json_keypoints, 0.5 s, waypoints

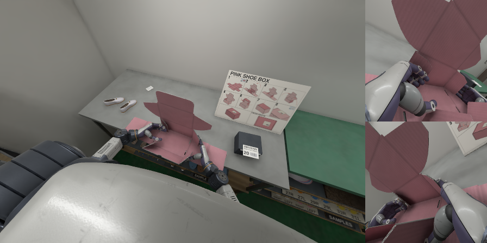R 373 93 892, 4 98 -17, 100 -3 5, 96, tips -8 -25 111, 21 132 106, 4 140 111, -13 131 105, -32 129 78. L 394 257 898, 2 -97 -26, -99 2 -17, 46, tips 15 -16 124, 21 -77 126, 4 -76 125, -12 -78 122, -27 -80 109. Base. Head 21 56. Camera 113 24 1531, 53 20 -82, 35 -94 0
{"right": {"points": [368.7, -25.2, 912.4, 315.5, 94.7, 888.8, 431.3, 91.2, 895.1], "thumb": [-8.1, -25.5, 110.9], "index": [20.6, 132.5, 105.6], "middle": [3.9, 139.7, 111.3], "ring": [-12.9, 130.9, 104.6], "little": [-31.6, 128.8, 77.8]}, "left": {"points": [391.2, 372.4, 928.9, 361.4, 257.3, 892.3, 426.2, 255.8, 903.4], "thumb": [15.4, -15.8, 124.1], "index": [20.7, -77.1, 125.6], "middle": [4.0, -75.9, 125.1], "ring": [-12.2, -78.4, 121.6], "little": [-27.4, -80.0, 109.3]}, "base": [0.0, 0.0, 0.000], "head": [0.359, 0.971]}

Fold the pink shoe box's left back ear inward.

{"right": {"points": [371.0, -25.4, 891.4, 315.4, 95.0, 878.9, 431.3, 92.7, 878.5], "thumb": [14.3, -35.9, 106.2], "index": [21.8, 127.5, 108.0], "middle": [4.0, 131.7, 107.9], "ring": [-12.8, 130.9, 104.5], "little": [-30.2, 123.0, 86.1]}, "left": {"points": [403.7, 460.1, 937.9, 371.1, 347.3, 899.6, 428.8, 343.0, 907.5], "thumb": [15.3, -16.1, 124.7], "index": [20.7, -77.1, 125.3], "middle": [4.1, -77.6, 125.7], "ring": [-12.2, -78.0, 121.5], "little": [-27.3, -79.7, 109.3]}}
